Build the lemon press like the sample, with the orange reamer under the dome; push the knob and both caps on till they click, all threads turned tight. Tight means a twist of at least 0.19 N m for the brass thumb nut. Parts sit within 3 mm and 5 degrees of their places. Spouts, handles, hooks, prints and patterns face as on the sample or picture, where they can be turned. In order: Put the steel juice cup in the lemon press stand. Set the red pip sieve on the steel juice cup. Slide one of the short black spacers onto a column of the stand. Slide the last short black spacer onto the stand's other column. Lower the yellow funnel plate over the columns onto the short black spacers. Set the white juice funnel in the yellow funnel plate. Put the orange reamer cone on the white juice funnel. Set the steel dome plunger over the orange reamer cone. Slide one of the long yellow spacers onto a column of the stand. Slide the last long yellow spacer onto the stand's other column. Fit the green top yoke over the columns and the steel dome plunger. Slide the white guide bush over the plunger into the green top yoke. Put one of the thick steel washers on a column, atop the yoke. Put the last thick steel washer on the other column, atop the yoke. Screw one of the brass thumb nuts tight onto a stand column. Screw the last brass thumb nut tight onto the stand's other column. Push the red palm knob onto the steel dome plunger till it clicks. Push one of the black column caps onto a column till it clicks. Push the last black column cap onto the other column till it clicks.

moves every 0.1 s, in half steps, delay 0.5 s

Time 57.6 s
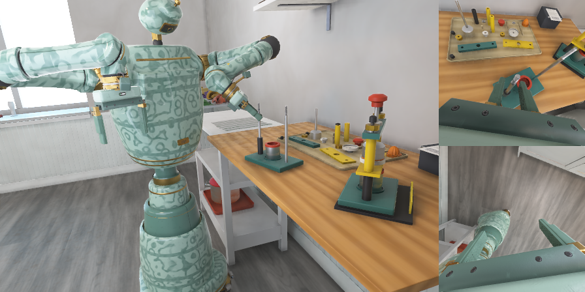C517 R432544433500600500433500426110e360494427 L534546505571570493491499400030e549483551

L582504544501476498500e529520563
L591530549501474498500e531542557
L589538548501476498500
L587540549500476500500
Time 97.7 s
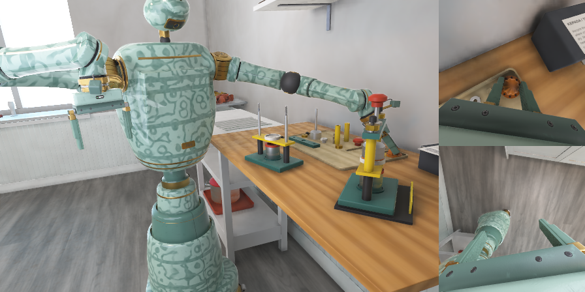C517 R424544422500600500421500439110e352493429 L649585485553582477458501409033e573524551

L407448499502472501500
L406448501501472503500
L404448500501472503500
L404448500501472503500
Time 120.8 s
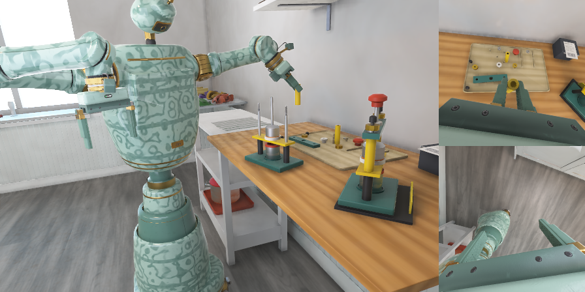C517 R427544423500600500432500427110e355494418 L568529520565576506511499401019e552485584

L440486483
L463492489499496502500
L482496496
L494498498
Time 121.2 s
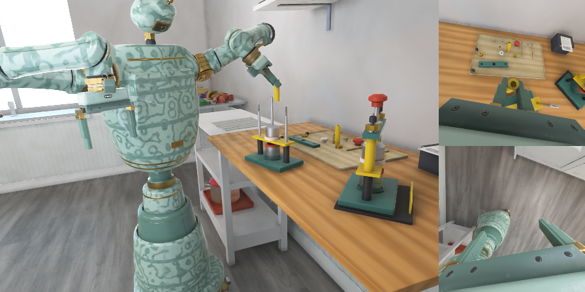C517 R427544423500600500432500427110e355494418 L547523513564576509516499401019e546467568

hold
hold
L497500501
hold
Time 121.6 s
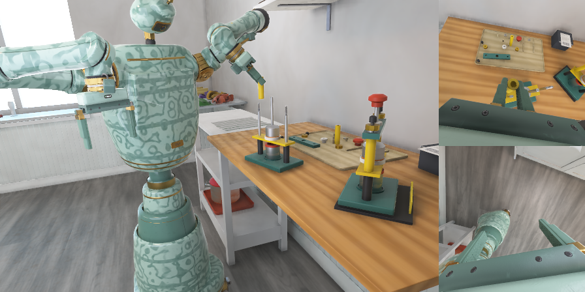C517 R427544423500600500432500427110e355494418 L536520510564576512519499402019e541460561

hold
L500498500
hold
L499500497
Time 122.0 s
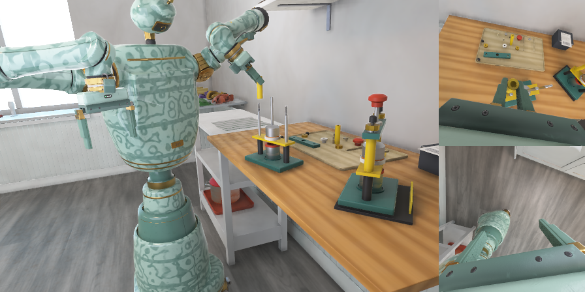C517 R427544423500600500432500427110e355494418 L536520510564576512519499402019e541460561

L492502487
L488506475
L490514480e502514471
L496522492e510520484
L500526500
L499530502
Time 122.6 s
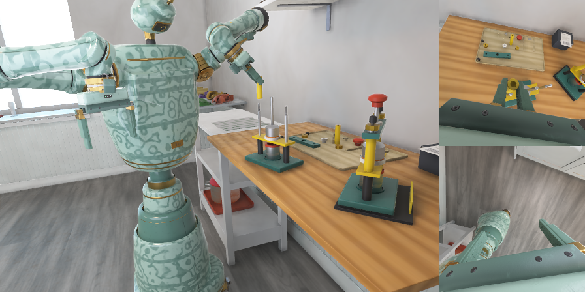C517 R427544423500600500432500427110e355494418 L535520509564576512519499402019e540459559

L498538499
L500546500
L502554501
L500562500
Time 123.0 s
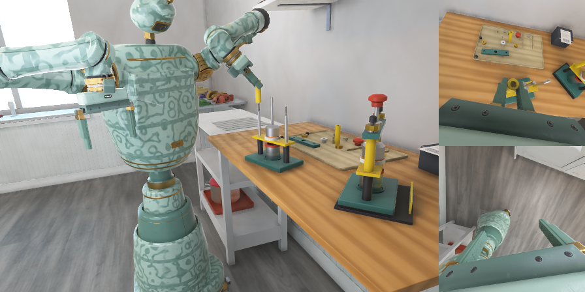C517 R427544423500600500432500427110e355494418 L534525506564576512520499402019e541462555

L500570500
L500574500e516556478
L500560500e514552484
L500542500
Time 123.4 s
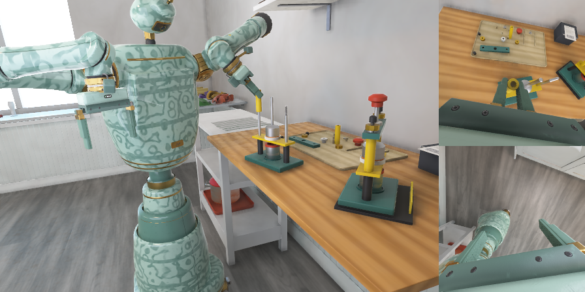C517 R427544423500600500432500427110e355494418 L534535506564576512519499402019e543468551

L500528500
L499522502
L499512502
L500504500
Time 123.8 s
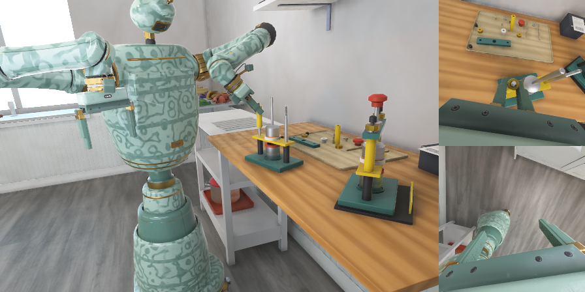C517 R427544423500600500432500427110e355494418 L534549506564576512519499402019e546479546

hold
hold
L500500500500500500510
hold
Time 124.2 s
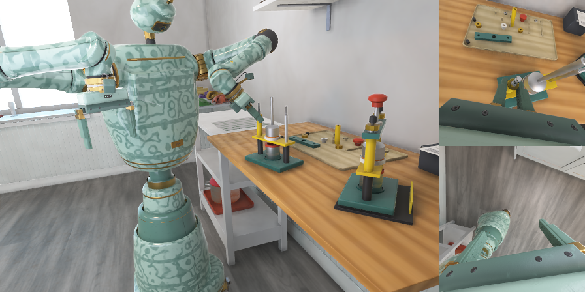C517 R427544423500600500432500427110e355494418 L534554506564576512519499402019e547483545

hold
L499500502
L499496502
L499474502
L502448501
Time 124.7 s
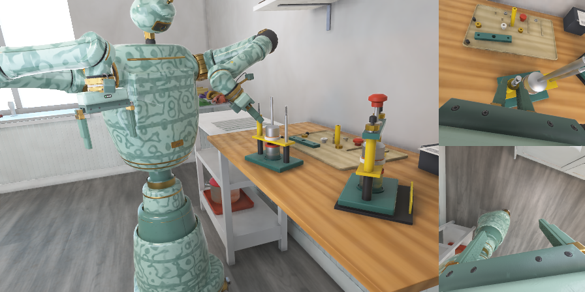C517 R427544423500600500432500427110e355494418 L534554506564576512519499402030e546483544

L515426505499500502500
L536422513499500502507e509466565
L566450523499500504500
L591488530498500506500
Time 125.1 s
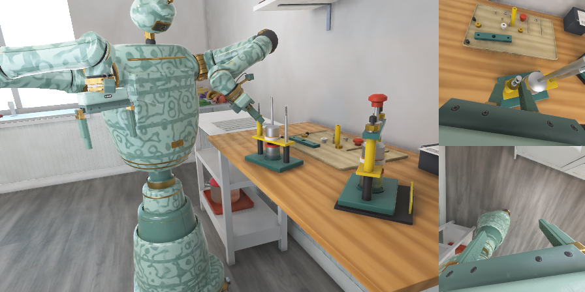C517 R427544423500600500432500427110e355494418 L534554506564576512519499402029e546481545

L603514532500498506500
L603524534500498506500
L601528533499500504500
L601530533499500504500
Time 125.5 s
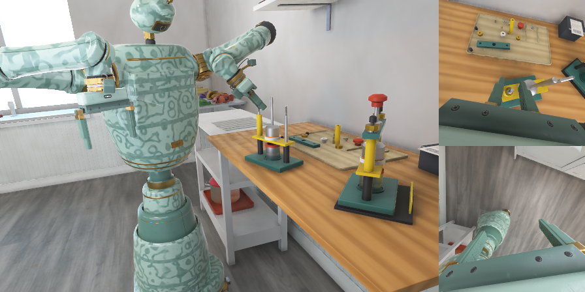C517 R427544423500600500432500427110e355494418 L539539507563577511519499402036e548475558

L601530533499500504500
L601528533499500504500
L601528533499500504500
L601528531498498506500
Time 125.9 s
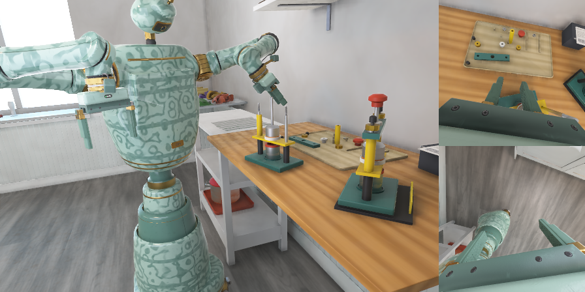C517 R427544423500600500432500427110e355494418 L561542514558580512520500402036e554489577

L601530531498500506500
L601530531497500503500
L599532531497500503500
L592534528499500504500
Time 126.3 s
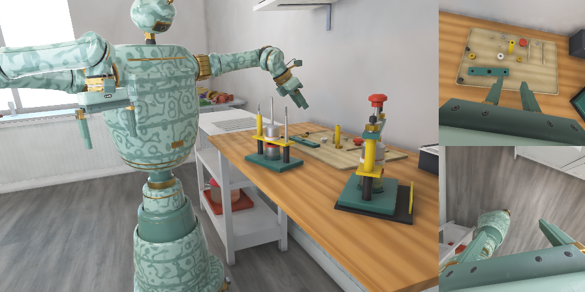C517 R427544423500600500432500427110e355494418 L583548522555582512521500402036e554499588

L567538519499500504500
L540540512
L518532504
L504520499
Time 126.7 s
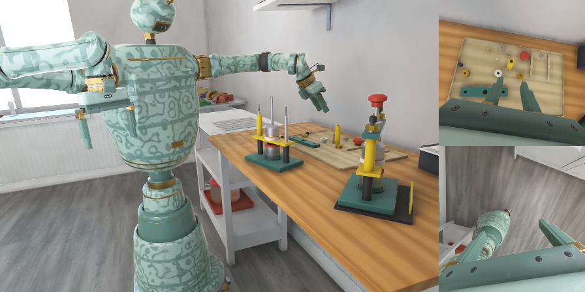C517 R427544423500600500432500427110e355494418 L605554529552585511522500402036e553504591

hold
hold
hold
hold
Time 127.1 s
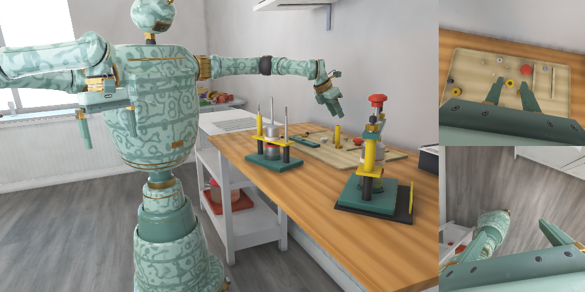C517 R427544423500600500432500427110e355494418 L617562533549586511522500402036e553507589

L500500500
hold
hold
hold
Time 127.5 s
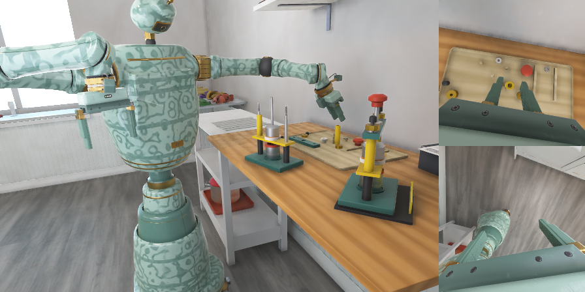C517 R427544423500600500432500427110e355494418 L618564533549586511522500402036e554507588

L499516502
L499534502
L499544502
L498546499
L498540499
L498528499
L500514500
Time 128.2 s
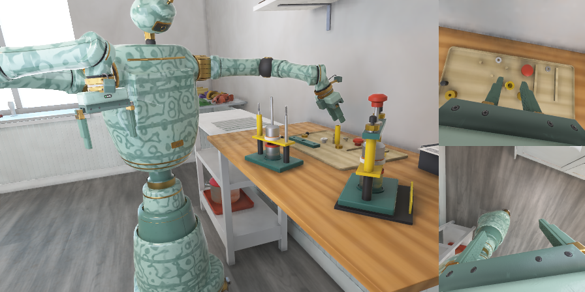C517 R427544423500600500432500427110e355494418 L618568533549586511522500402036e553509588

hold
hold
L497498501501500498492
hold
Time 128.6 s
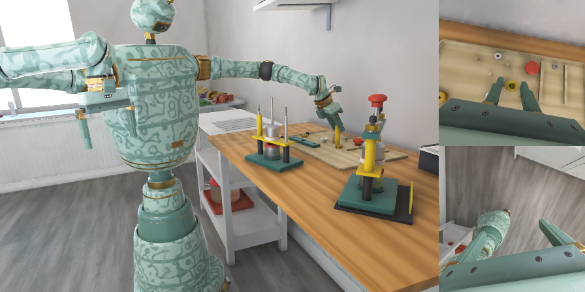C517 R427544423500600500432500427110e355494418 L618576533549586511522500402036e553512587

L499500502500500500500
L502500501500500500492
hold
L498498499500500500492
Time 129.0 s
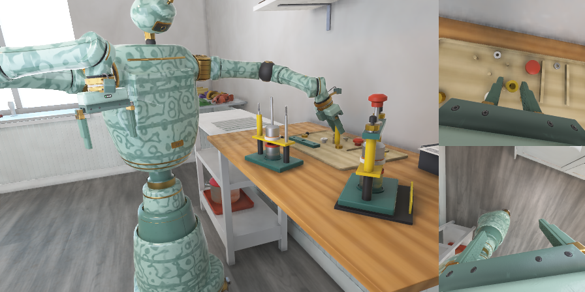C517 R427544423500600500432500427110e355494418 L617577533550586511521500402035e553513587

hold
L499498502500500500492
hold
hold
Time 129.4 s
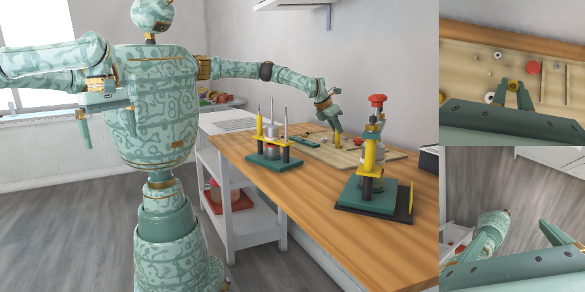C517 R427544423500600500432500427110e355494418 L618577533550586511521500402020e553513587

hold
L497474497e502484501
L490450492500498500500
L464438475500494500500
L439436455500490500500
L428436445500486500500
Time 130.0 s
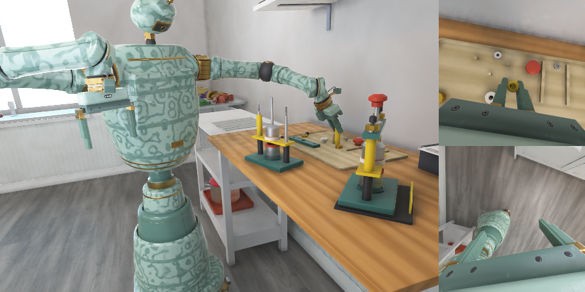C517 R427544423500600500432500427110e355494418 L618577533550586511521500402019e553513587

L425438442499486502500
L427440443499488502500
L426440444502488501500
L424438444502486501500e500452441
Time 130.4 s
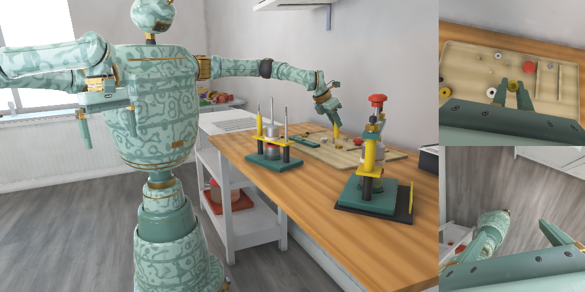C517 R427544423500600500432500427110e355494418 L613567529550586512524500403019e554507586

L423438441499486502500e495444435
L422438443499486502500
L424438444500486500500
L424438444500486500500
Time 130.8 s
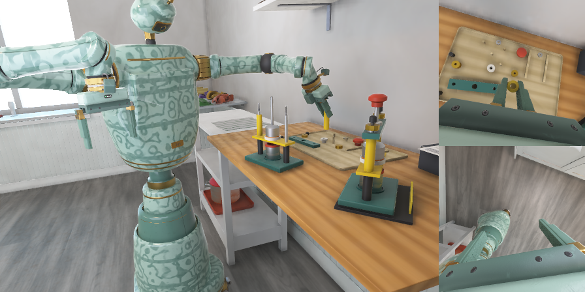C517 R427544423500600500432500427110e355494418 L597554517549586516533499406019e555501577

L424438444500488500500
L426438444499488502500
L429442448499488502500
L441452456500490500500
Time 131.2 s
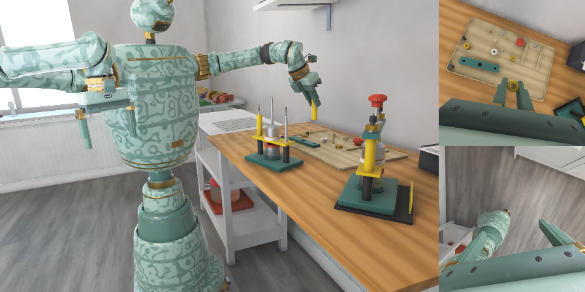C517 R427544423500600500432500427110e355494418 L581540505546586521543499410019e553489564

L456464468500492500500
L473478480
L486488491500498500500
L494494498
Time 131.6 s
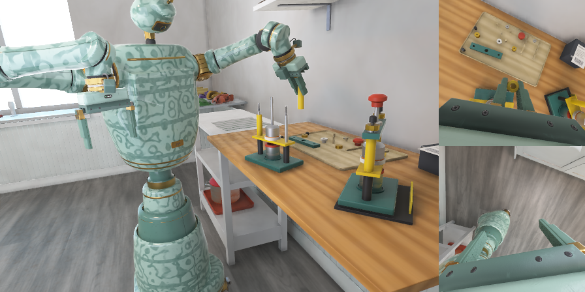C517 R427544423500600500432500427110e355494418 L565527492544586525551498414019e546475549

L498498499
hold
hold
hold
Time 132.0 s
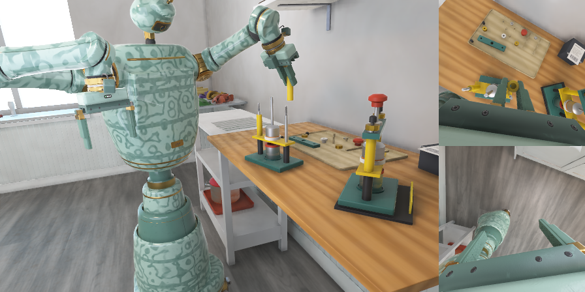C517 R427544423500600500432500427110e355494418 L557521486543586527555499416019e540469543

L498500499
L496500494
L494502492
L493502491
L493502491
L494502492
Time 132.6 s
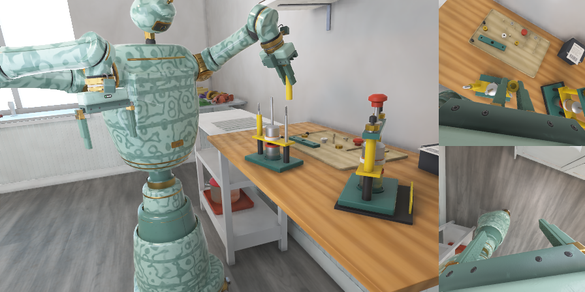C517 R427544423500600500432500427110e355494418 L557520486543586527555499417019e540469543

L494502492
L494502492
L493502491
L494502492
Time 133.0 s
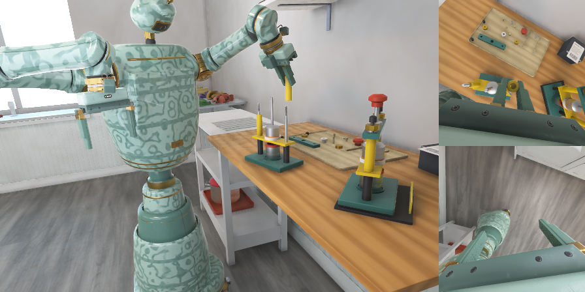C517 R427544423500600500432500427110e355494418 L555521484543586527555499417019e539469540

L494504492
L494504492
L494504492
L494504494
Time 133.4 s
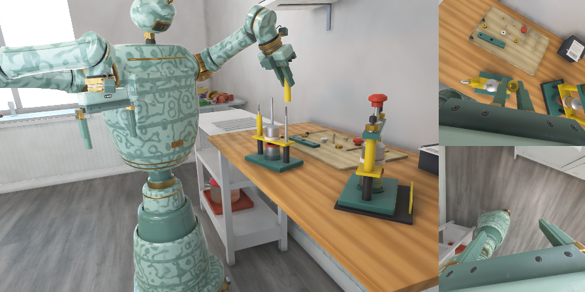C517 R427544423500600500432500427110e355494418 L554522482543586527555499417019e538470538

L495506496
L498508499
L498510499
L498510499
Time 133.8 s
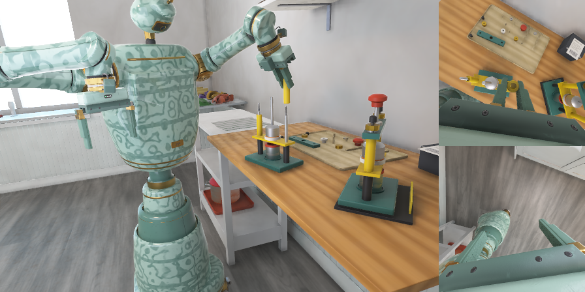C517 R427544423500600500432500427110e355494418 L553523480543586527555499417019e537471536

L500506500
L500502500
hold
hold
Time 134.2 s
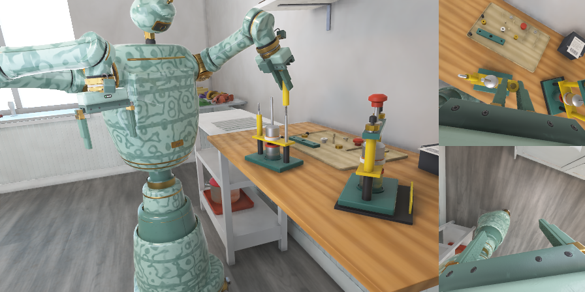C517 R427544423500600500432500427110e355494418 L552524479543586527555499417019e537472535

L499514502
L499530502
L499538502
L500540500
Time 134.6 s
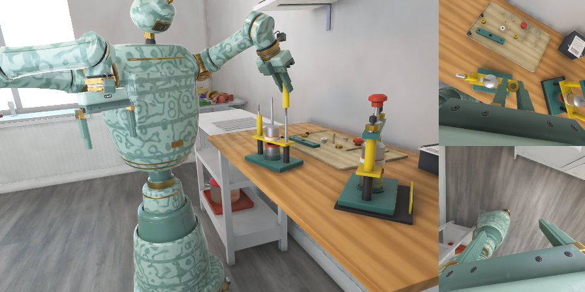C517 R427544423500600500432500427110e355494418 L552526478543586527555499417019e538472535

L500550500
L500558500
L500566500
L500568500e512550496
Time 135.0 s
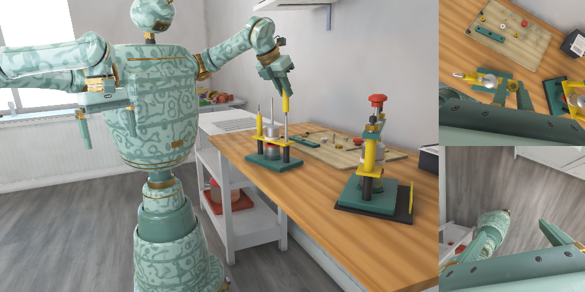C517 R427544423500600500432500427110e355494418 L552531478543586527555499417019e539475535

L500554500
L500538500
L497526501
L497520501
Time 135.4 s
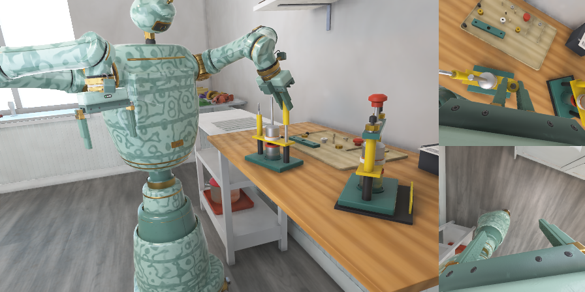C517 R427544423500600500432500427110e355494418 L552543478543586527555499417019e541483534

L500512500
hold
hold
L500498500500500500510
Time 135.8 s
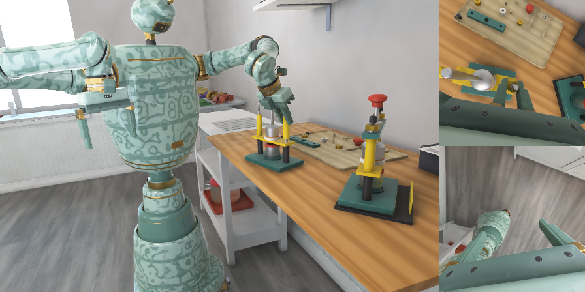C517 R427544423500600500432500427110e355494418 L552553478543586527555498417019e542490533

hold
hold
hold
L499496502
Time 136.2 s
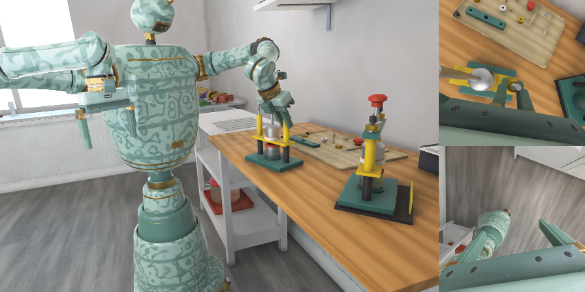C517 R427544423500600500432500427110e355494418 L552555478543586527555499416019e542491533

L499474502
L499446502
L497418501
L499402504499498502500
L507410517497490503500
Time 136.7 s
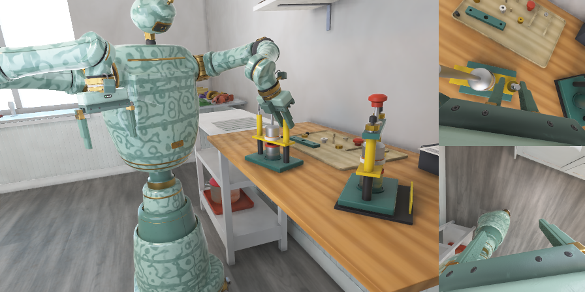C517 R427544423500600500432500427110e355494418 L552555478543586527555499417029e542491533

L515434535496480505520
L523480550495472509500
L526522560492466510500
L527546562490464509500
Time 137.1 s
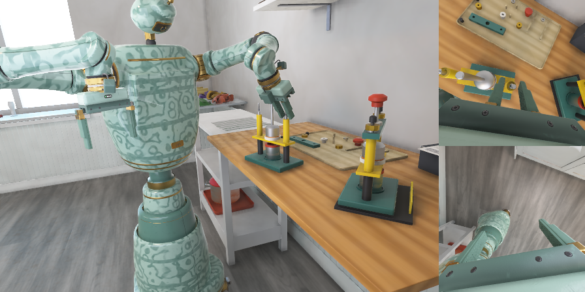C517 R427544423500600500432500427110e355494418 L552541478543586527555499417029e540480534

L528550561490464509500
L528550561488464509500
L526552560488464509500
L528552559489464507500
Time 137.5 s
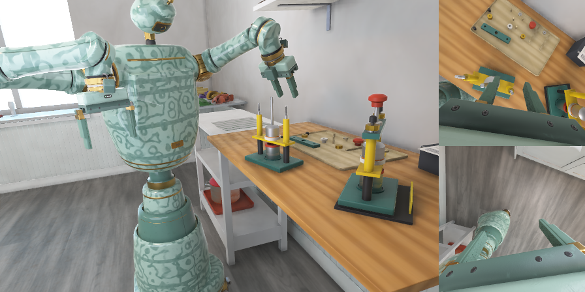C517 R427544423500600500432500427110e355494418 L556532487534589530568499427049e543475544

L528550559489464507500
L528550559487464506500
L528550559486464504500
L529550557487466502500
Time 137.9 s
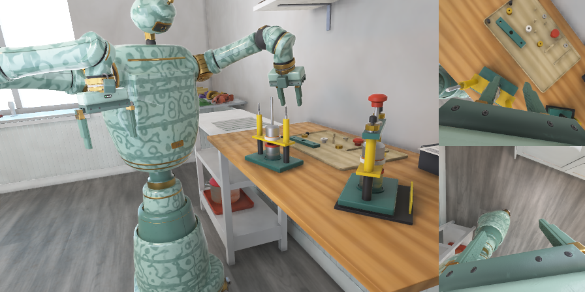C517 R427544423500600500432500427110e355494418 L562543500520594529585498447049e550481557

L529550557487466502500
L529550557487464502500
L529550557487464502500
L531550557485464499500
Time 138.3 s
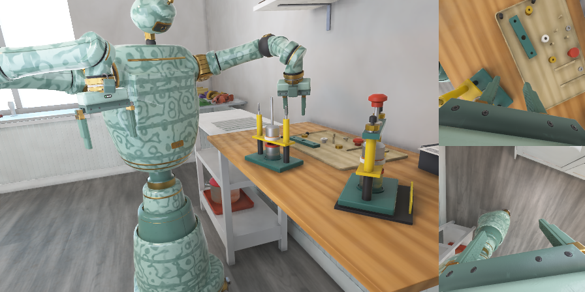C517 R427544423500600500432500427110e355494418 L568554512508597524596499473049e554488571

L531550557485466499500
L531548557486466497500
L530546553489466496500
L525538545491472497500
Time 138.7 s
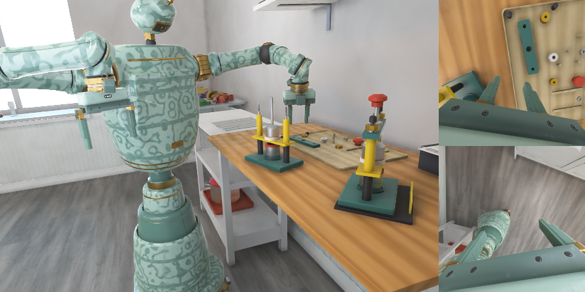C517 R427544423500600500432500427110e355494418 L574565525501599515600499499049e554496586

L518528534492480497500
L512516519494488498500
L505508510496494499500
L502502505
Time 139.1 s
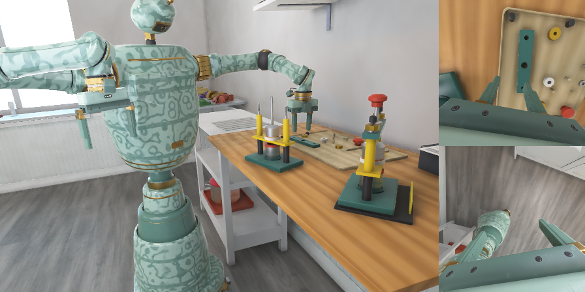C517 R427544423500600500432500427110e355494418 L581576537500600505597499525049e551502598

L501500503500498500500
hold
hold
hold
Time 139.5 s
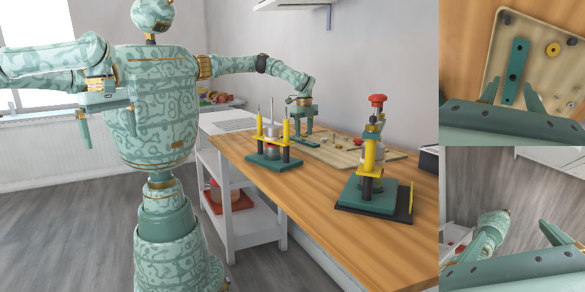C517 R427544423500600500432500427110e355494418 L585582543501600500593499538049e550504603

L498516499
L497532501
L497536501
L498528499
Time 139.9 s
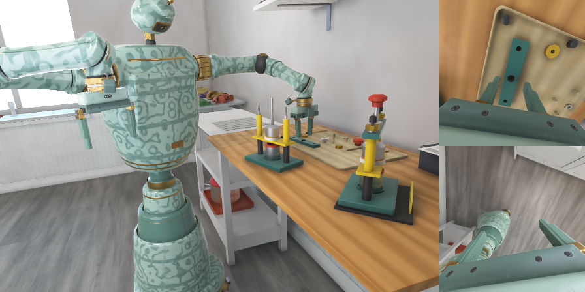C517 R427544423500600500432500427110e355494418 L585582544501600500592499539049e549504603

L498516499
L500504500501500498500
hold
L500498500500500500460
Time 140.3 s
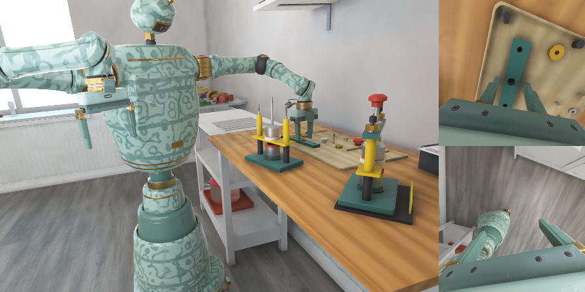C517 R427544423500600500432500427110e355494418 L584587544501600500592499539049e550505602

L500500500500500500460
L499500502500500500460
L497500501500500500490
L499500502500500500490
